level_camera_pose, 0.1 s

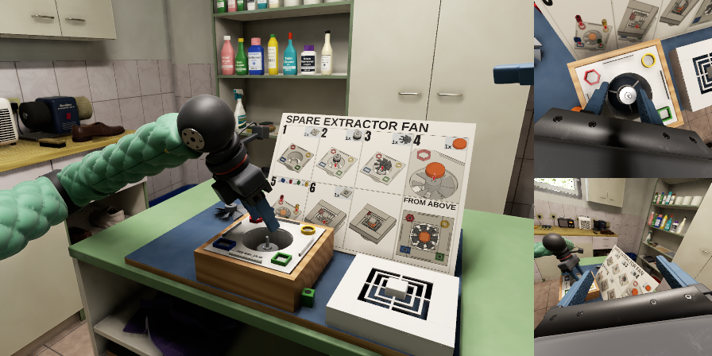R 323 -2 455, -54 7 84, 77 -37 52, 110. L -12 274 585, 40 88 25, 53 0 -85, 50. Camera 1263, -1 32 95, 100 2 0
R581500364446507584577463552110 L497569396540588525553500415050

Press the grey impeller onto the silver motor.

L493567407539588527558500419050
